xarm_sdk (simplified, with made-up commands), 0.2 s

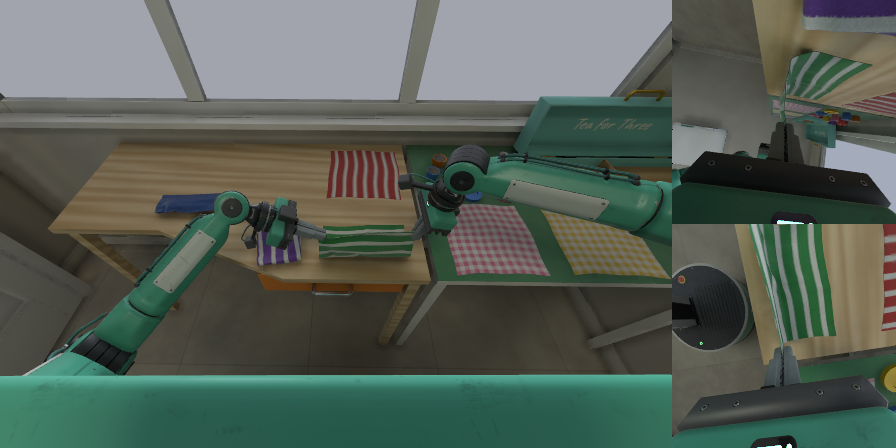R 514 -198 862, 1 21 -98, 100 -1 1, 2. L 510 38 866, 0 -88 -47, 100 0 0, 2. Base. Head 0 52. Camera 130 -1 1395, 61 0 -79, 0 -100 0
right.set_servo_cartesian([513.8, -198.4, 861.7, 179.6, -11.9, 89.6])
right.set_gripper_position(16)
left.set_servo_cartesian([510.4, 37.9, 865.8, -179.8, 62.1, 90.3])
left.set_gripper_position(14)
base.move(0.0, 0.0, 0.0)
head.move(-0.1, 52.0)

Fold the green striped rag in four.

right.set_servo_cartesian([513.8, -198.8, 858.8, 180.2, -11.9, 90.0])
right.set_gripper_position(35)
left.set_servo_cartesian([509.3, 38.5, 862.9, -178.6, 62.1, 91.3])
